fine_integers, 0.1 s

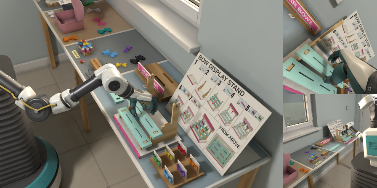R 611 -560 855, 5 -26 -97, 100 0 5, 54, tips 15 12 125, 24 81 126, 6 81 125, -10 41 61, -22 39 56. Base. Camera 179 -1372 1735, 35 68 -64, 89 -46 0
61143,-55982,85488,20636,20584,-2139,5406,1488,1203,12460,2352,8107,12566,600,8112,12520,-986,4089,6136,-2182,3915,5621,0,0,0

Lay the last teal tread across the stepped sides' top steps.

60731,-55817,88165,20642,20582,-2149,5590,1488,1104,12460,2345,8163,12567,596,8184,12600,-986,4094,6331,-2077,3910,5784,-1,-3,-3
